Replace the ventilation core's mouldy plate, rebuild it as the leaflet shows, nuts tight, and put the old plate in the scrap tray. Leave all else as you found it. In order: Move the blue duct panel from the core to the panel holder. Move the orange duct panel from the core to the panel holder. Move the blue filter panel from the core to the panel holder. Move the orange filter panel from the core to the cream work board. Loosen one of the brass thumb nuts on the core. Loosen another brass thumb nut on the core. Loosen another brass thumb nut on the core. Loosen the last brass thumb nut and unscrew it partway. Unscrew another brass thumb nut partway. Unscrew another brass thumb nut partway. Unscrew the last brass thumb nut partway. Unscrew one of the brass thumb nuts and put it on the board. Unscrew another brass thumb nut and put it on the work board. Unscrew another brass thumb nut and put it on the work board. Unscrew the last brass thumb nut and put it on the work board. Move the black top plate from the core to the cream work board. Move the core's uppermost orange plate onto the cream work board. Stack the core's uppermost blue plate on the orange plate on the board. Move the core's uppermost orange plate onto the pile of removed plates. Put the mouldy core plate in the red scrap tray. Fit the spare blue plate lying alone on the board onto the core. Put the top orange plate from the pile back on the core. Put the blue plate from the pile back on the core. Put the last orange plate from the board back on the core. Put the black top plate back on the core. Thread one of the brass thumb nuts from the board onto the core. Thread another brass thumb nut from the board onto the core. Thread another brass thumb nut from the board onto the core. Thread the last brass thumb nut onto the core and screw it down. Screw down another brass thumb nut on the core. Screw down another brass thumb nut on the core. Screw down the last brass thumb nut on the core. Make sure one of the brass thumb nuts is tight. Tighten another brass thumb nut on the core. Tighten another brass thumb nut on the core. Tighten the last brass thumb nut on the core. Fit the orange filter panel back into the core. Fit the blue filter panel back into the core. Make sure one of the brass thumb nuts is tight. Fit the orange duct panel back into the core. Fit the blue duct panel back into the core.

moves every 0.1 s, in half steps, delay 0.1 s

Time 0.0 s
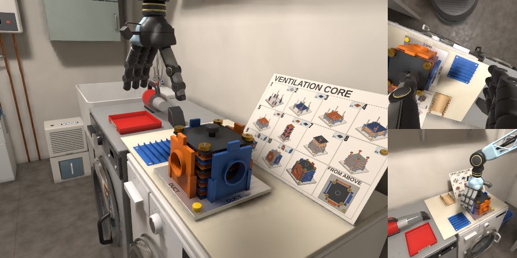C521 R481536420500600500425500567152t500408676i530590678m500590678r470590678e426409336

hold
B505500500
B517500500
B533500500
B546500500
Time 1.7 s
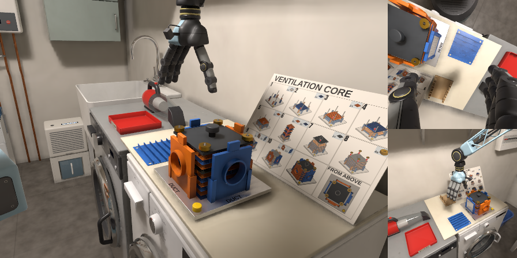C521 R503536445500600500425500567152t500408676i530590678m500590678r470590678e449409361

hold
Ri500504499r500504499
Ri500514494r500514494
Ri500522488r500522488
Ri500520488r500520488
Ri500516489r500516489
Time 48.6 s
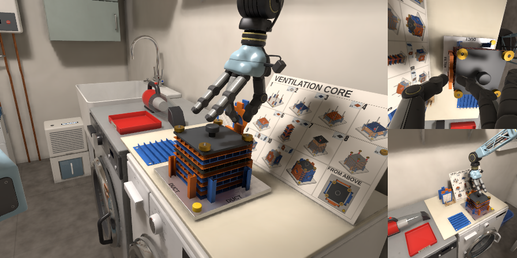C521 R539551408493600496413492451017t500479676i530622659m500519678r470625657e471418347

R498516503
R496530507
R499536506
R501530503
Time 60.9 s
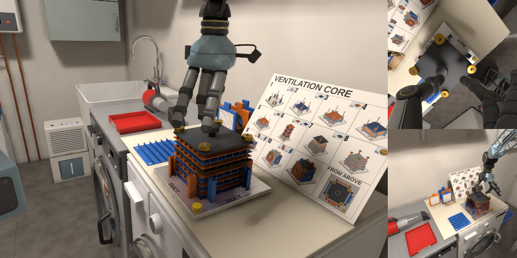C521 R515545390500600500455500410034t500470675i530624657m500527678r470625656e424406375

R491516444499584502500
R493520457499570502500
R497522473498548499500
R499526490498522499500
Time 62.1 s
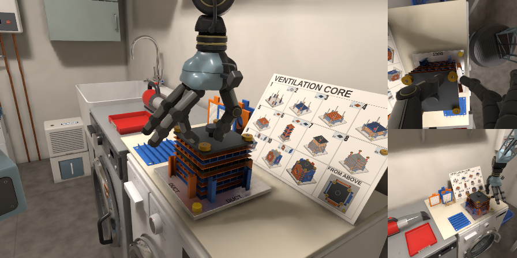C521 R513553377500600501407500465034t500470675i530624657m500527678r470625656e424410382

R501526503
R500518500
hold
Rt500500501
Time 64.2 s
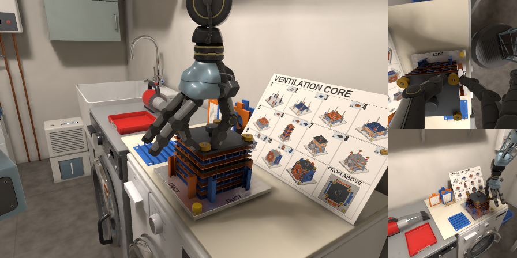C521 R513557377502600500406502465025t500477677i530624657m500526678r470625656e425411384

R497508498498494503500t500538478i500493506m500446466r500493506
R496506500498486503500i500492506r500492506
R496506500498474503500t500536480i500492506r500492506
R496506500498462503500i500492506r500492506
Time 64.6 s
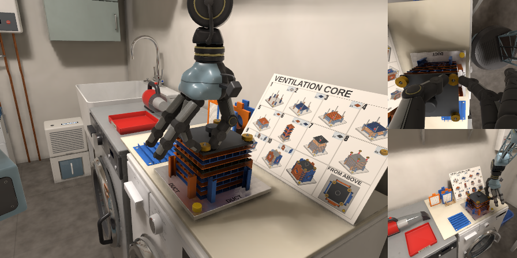C521 R513557377501600500409501459020t500480675i530616664m500523677r470616664e426411384

R495506501501454503500i500492505r500492505
R494506503501454503500i500492505r500492505
R490506506499454502500i500492505m500449468r500492505
R489506507499454502500i500492505r500492505
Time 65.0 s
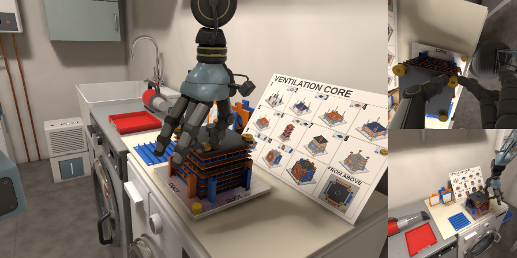C521 R514557376501600500425501433017t500481675i530606671m500521677r470607670e428410380

R488506505499454502500i500493504r500493504
R488506505499452502500
R486506504499452502500
R486506504499452502500
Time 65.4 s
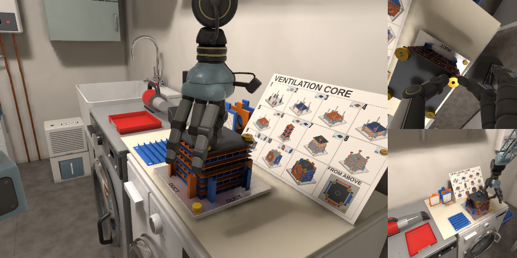C521 R514557377501600500451501413017t500481675i530599675m500521677r470599675e429408376

R485504503499440502500i500499500r500498501
R485504503498422503500
R484504500498410503500
R484504500499408502500i500497501
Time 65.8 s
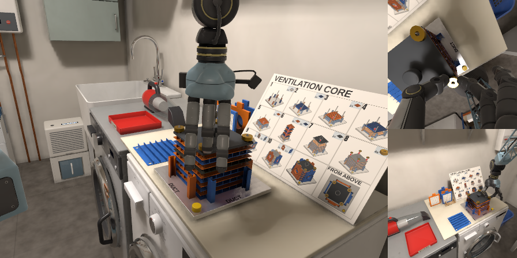C521 R514557378501600500497500400016t500481674i530597675m500520677r470598675e431407371

R483504497499408502500
R484504495499408502500
R486504492499408502500
R487504490499408502500
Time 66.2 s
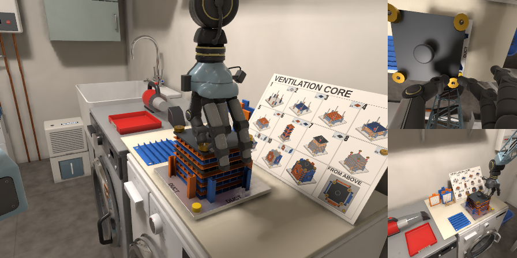C521 R514557379501600500560499420015t500482674i530595676m500520677r470597676e433405364

R488502489499410502500
R490502485499410502500
R493502484499432502500
R496502484499468502500
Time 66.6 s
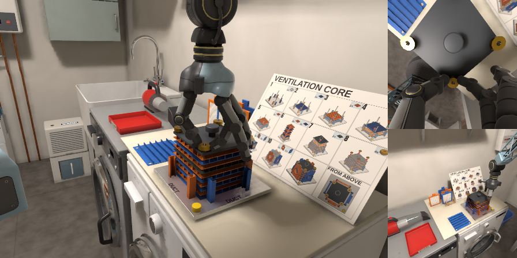C521 R512557379501600500597499474016t500482674i530595676m500520677r470597676e435404359

hold
hold
R499500497500500500500
hold
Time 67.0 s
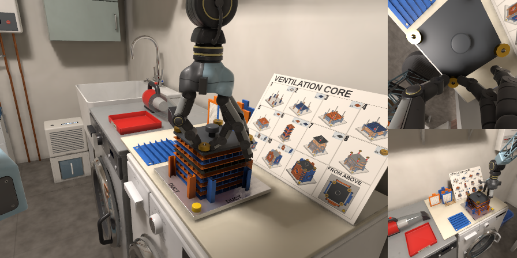C521 R512557379500600500598500481015t500482674i530595676m500520677r470597676e435404358

R500500493
hold
R501500498500500500500
hold
hold
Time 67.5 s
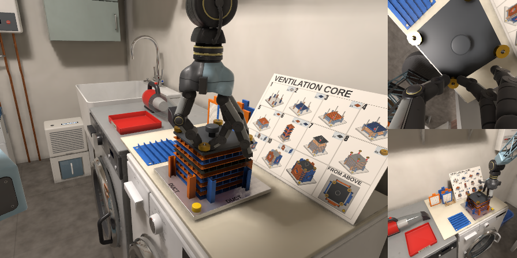C521 R512557380500600501598500481012t500483673i530595676m500519676r470597676e435404358

Rt500530483r500499500
Rt500527485m500458472
Rt500523487r500499500
Rm500461473r500499500
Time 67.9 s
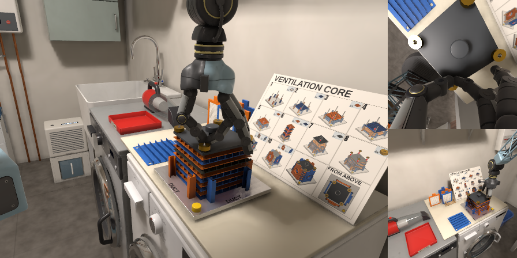C521 R513556382501600501598499482000t500493670i530595676m500510673r470596676e435404358

R495506485t500515493i500507497m500470483r500505497
Rt500495501i500519489m500494497r500517491
Rt500480505i500522486m500514504r500527483
Rt500478506i500520486m500517505r500522485
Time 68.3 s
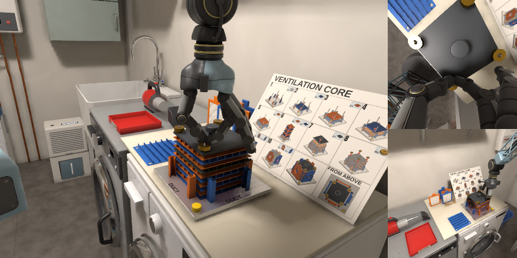C521 R513556381501600502598499482000t500492670i530606670m500510673r470607670e435404358

Rt500478506i500513491m500519505r500511491
Rt500484503i500507495m500514503r500505495
Rt500494501i500504497m500506501
R498498499t500499500
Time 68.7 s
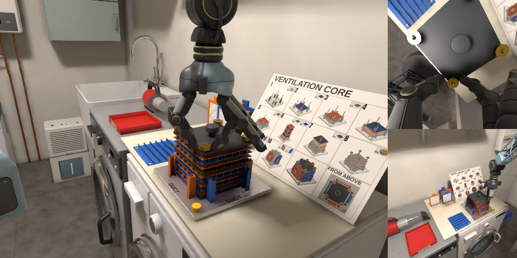C521 R512557379500600501598500481036t500469676i530623658m500528678r470623658e435404358

R501486491497502501500t500502500i500502498r500501499
R500470484m500501500
R503462490500510500500m500498500
R510464499500520500500i500502498m500497499
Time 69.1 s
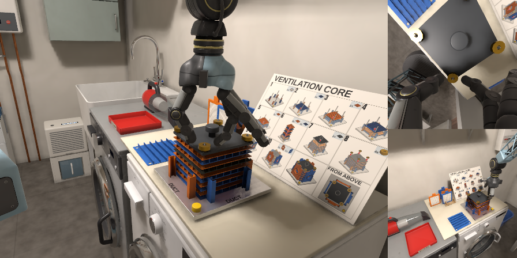C521 R512553378500600500598500480038t500469676i530623659m500531679r470624657e433403356

R522472510499528502500i500503497
R529478517499532502500
R535486520500536500500m500499500
R536492521500536500500
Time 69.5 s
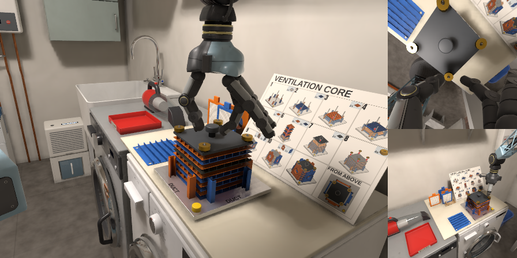C521 R517547380500600500591500459035t500470676i530622659m500528678r470624657e432402356

R536494521500534500500
R539496520500534500500
R537498519500536500500
R539498520501536498500
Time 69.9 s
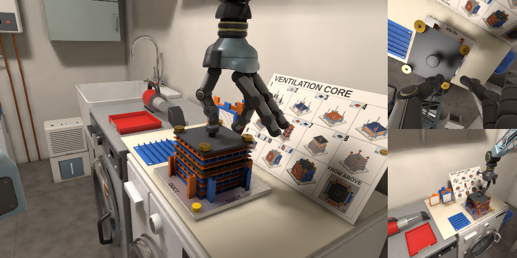C521 R525546384499600499577500436035t500470676i530622659m500528678r470624657e436405362

R539498520501534498500
R537500519500534500500
R536504521500534500500
R536508521501534498500
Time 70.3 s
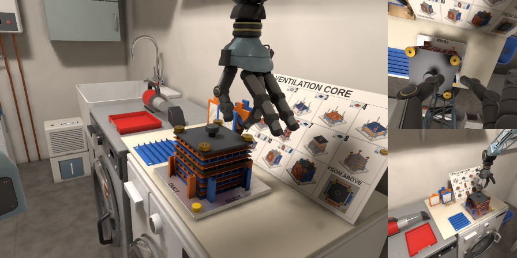C521 R533546389499600499558500418035t500470676i530622659m500528678r470624657e441409369

R534512517501534498500
R529518514500532500500
R519524511500524500500
R507524504501514498500
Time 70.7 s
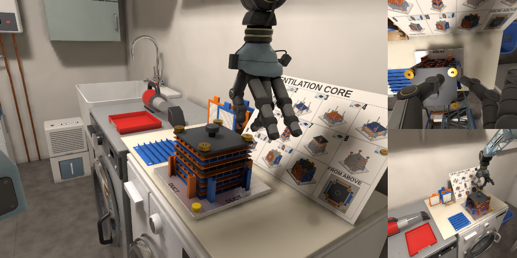C521 R540549393499600499536500407035t500470676i530622659m500528678r470624657e446414376

R501516498
hold
R500500500500500500500
hold
R498502499
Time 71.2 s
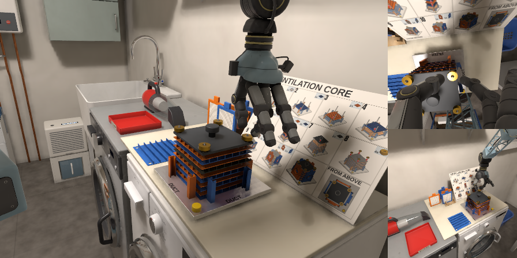C521 R541552393500600500532500405035t500470676i530622659m500528678r470624657e447415378

R498512499
R498524499
R500528500
R500526500
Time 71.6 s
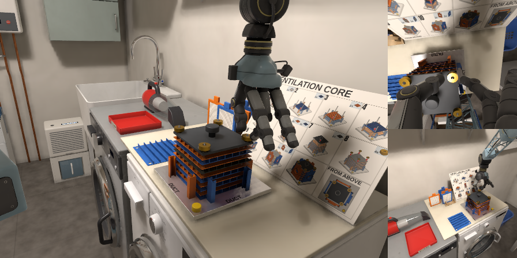C521 R540555393500600500532500405035t500470676i530622659m500528678r470624657e448416379

R498514499
hold
hold
Rt500503500i500503498m500497500
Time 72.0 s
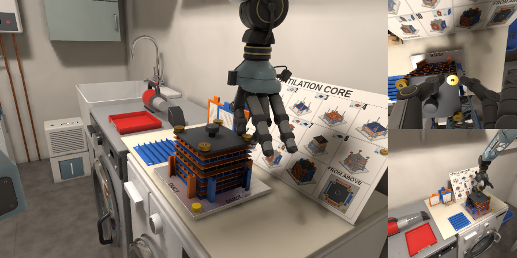C521 R540557393500600500532500405034t500470676i530622659m500528678r470624657e450417379

R500504500t500505500m500495500
Rm500495500
Rt500505500m500495500
Rt500505500m500501500
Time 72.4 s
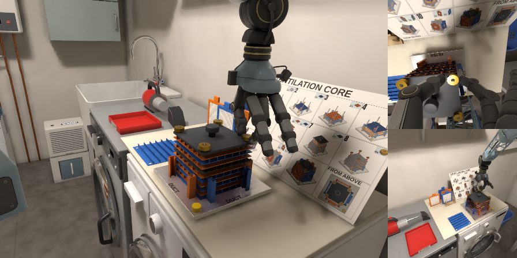C521 R540557393500600500532500405028t500473676i530624657m500524678r470624657e450417379

Rt500505500m500501500
Rt500505500
Rt500505500
Rt500505500
Rt500506498i500499501m500489497r500499501
Rt500520491i500494505m500467486r500496504
Rt500533483i500493506m500450471r500493506
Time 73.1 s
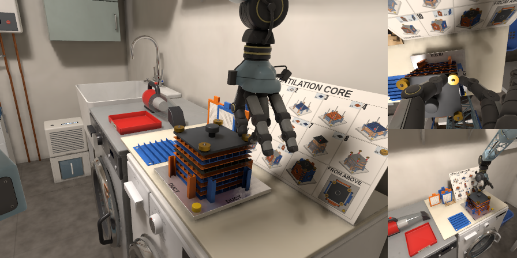C521 R540557393500600501532501405023t500478676i530624657m500524678r470624657e450417379

Rt500536480i500492506m500447466r500492506
Rt500536480i500492506m500447466r500492506
Ri500492506r500492506
R501502498500490500500i500492505r500492505
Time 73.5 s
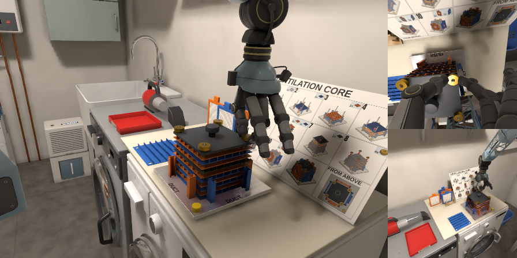C521 R540557393500600500532500405019t500479675i530614665m500522677r470615665e450417380

R501504498500478500500i500492505r500492505
R501502498498468499500t500535481i500492505r500492505
R499502497498458499500i500492505r500492505
R498504496500454500500i500492505r500492505
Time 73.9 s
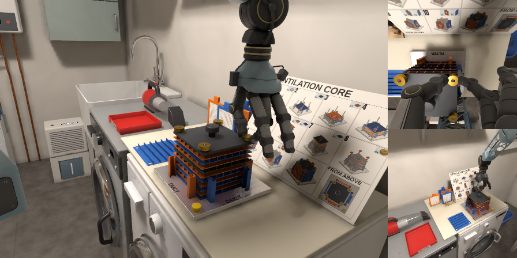C521 R541557393500600500547500412019t500480675i530605671m500522677r470605671e450417378

R495504493500454500500i500493504r500492504
R493502492499454502500
R493502492499454502500
R494504490500454500500r500497501
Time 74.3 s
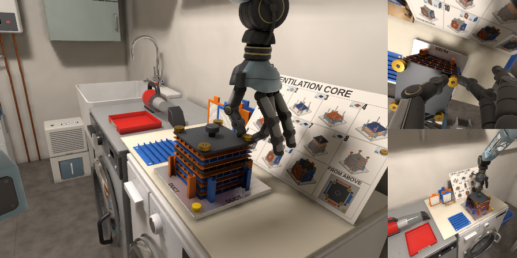C521 R541557394500600500573500432018t500480674i530597676m500521677r470597675e452416375

R493502489500454500500
R494502487499454502500
R492502486499450502500
R497500494500434500500t500525487i500499500m500465477
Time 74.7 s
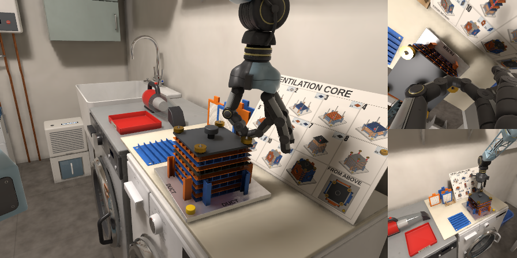C521 R541558393500600500591500459000t500491670i530597676m500505671r470594676e453415371

R497500494498416499500t500489506i500528481m500512508r500530481
R499500490498408499500t500493506m500508507
R500502488500408500500t500495505m500511506
R501504487499408502500t500498503
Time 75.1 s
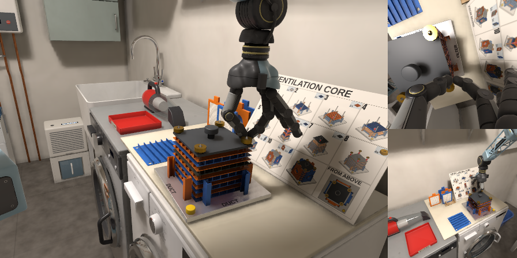C521 R540557394500600500598500519000t500489673i530621660m500512677r470620661e455414366

R502500497500504500500t500499503
Rt500500502
Rt500501502r500501499
Rt500507497i500499501m500483493r500499501
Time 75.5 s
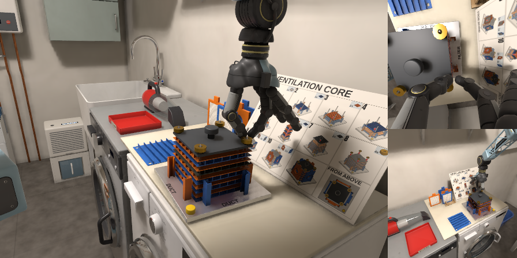C521 R540557394500600500597500526003t500490675i530625657m500516678r470624658e455414364

Rt500520489i500496504m500463480r500493506
R500500500500500500500t500532479i500492507m500450464
Rt500532479i500491507m500452465r500492506
Ri500492506m500453465r500492506
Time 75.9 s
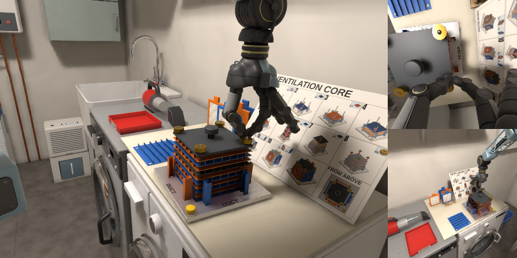C521 R539557394500600500597500525000t500493674i530619662m500509676r470618662e455414364

Ri500492506r500492506
Ri500492505r500492505
Rt500527483i500495503m500458470r500496502
Rt500509494i500505497m500479488r500505496
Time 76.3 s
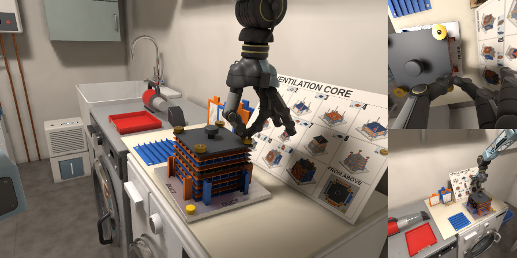C521 R539557394500600500597500525000t500493674i530609669m500509676r470608669e455414364

Rt500486501i500514489m500508500r500514490
Rt500478502i500514489m500519502r500515488
Ri500510491
Rt500484502r500505496
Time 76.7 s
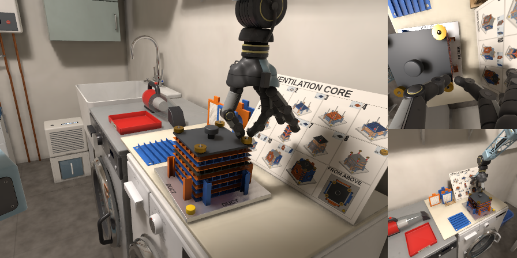C521 R539556394500600500597500525016t500480675i530621660m500519676r470621660e455414364

Rt500493501m500505501
hold
R501490498i500501500
R501474498t500501500
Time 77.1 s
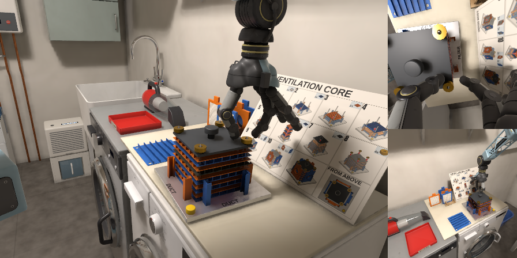C521 R539556394500600500597500525034t500470676i530624656m500527678r470625657e455414364

R501466498500504500500
R501474498500514500500
R501486498500536500500
R501494498500564500500
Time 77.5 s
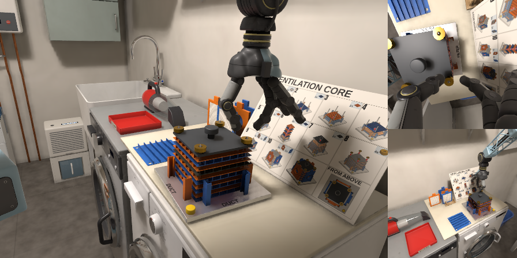C521 R540551394500600500598500518033t500471676i530625657m500527678r470625657e452412363

R501498498500582500500
R502500497500590500500
R502500497500592500500
R500500496500592500500
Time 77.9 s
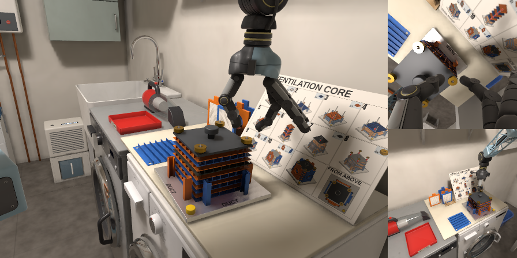C521 R540550393500600500590500457033t500471676i530625657m500527678r470625657e450412367

R502500497499590502500
R502500497499586502500
R502504497500570500500
R501510498501544498500
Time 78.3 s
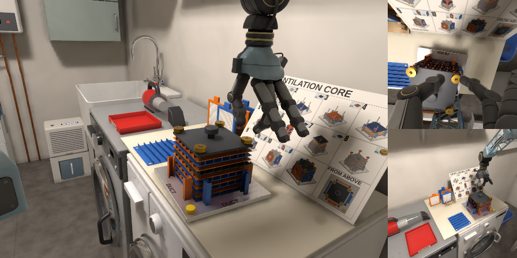C521 R541550392500600500546500411033t500471676i530625657m500527678r470625657e448414374

R501514498500520500500
R500510500500506500500
hold
R498498499500500500500
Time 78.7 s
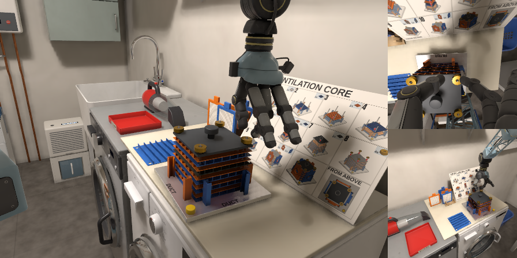C521 R541552392500600500532500405033t500471676i530625657m500527678r470625657e448415376

hold
hold
R496500491
R494498483
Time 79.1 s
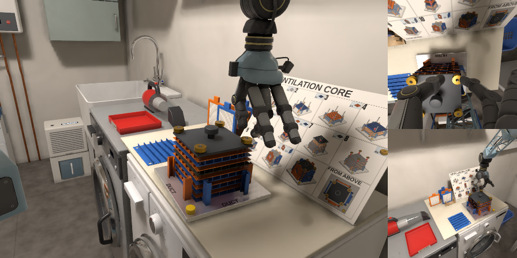C521 R540552392500600500532500405033t500471676i530625657m500527678r470625657e448415376

R494498478
R494498483
R496500491
hold
